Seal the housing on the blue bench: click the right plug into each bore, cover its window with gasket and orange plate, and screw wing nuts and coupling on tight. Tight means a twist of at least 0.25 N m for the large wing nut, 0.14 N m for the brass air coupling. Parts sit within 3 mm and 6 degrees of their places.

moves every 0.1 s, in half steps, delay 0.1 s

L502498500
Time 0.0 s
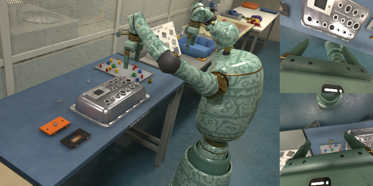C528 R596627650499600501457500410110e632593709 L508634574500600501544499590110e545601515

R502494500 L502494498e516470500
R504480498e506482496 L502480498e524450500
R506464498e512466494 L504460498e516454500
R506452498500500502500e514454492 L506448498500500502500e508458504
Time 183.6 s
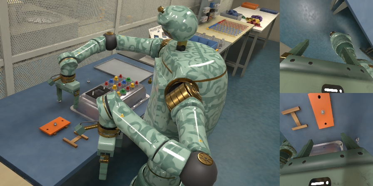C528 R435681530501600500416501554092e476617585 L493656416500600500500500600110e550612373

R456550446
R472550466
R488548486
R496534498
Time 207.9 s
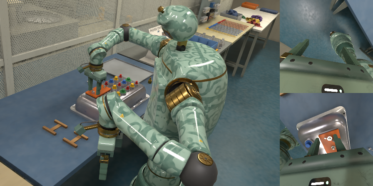C528 R466674562500600500421500561046e498611628 L493656416500600500500500600110e550612373

R484500502
hold
hold
hold
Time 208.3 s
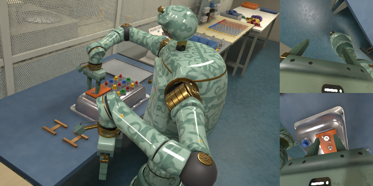C528 R464674564500600500420500561046e498611628 L493656416500600500500500600110e550612373

hold
R500506500500502500478
R500510500500504500500
R502512500500504500500
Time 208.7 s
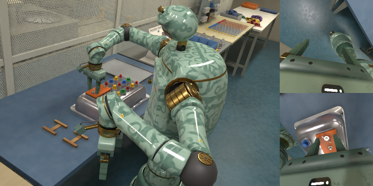C528 R464675564500600500421500561024e498611628 L493656416500600500500500600110e550612373

R502508500500512500500
R500504500500550500500
R500502500502592500500
R502502500502612500500
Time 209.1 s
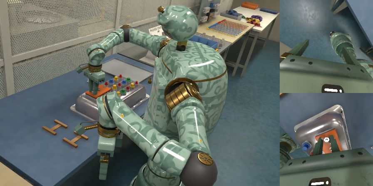C528 R464676564500600500439500579024e498614628 L493656416500600500500500600110e550612373

R502500500500616500500
R502500500500614500500
R502500500502612500500
R502500500502590500500
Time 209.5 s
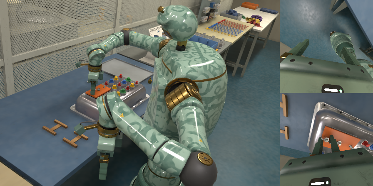C528 R464677564500600500508500600024e498618628 L493656416500600500500500600110e550612373

R502500500500566500500
R502500500500554500500
R502500498500550500500
R502500498500538500500
